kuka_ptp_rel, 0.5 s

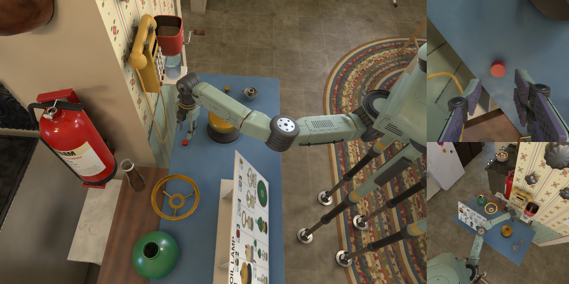R joints -55 101 95 57 90 93 88, 815 344 89, -1 21 -98, -100 -1 0, 42. Torso joints 603. Base. Camera 348 817 1153, 28 -41 -87, -82 -57 0

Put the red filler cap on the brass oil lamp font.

PTP_REL {A1 -0.58, A2 -3.04, A3 1.70, A4 0.44, A5 1.63, A6 -3.18, A7 -0.21}
